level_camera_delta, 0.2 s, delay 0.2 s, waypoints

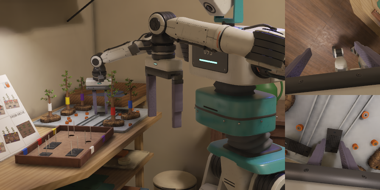R -213 539 2249, -1 99 15, -100 0 -3, 39. L 53 328 1277, 0 100 0, -45 0 89, 128. Base. Camera 559, 0 20 98, 100 2 0

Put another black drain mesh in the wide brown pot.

R497475495500500500495 L500500500 B499500500
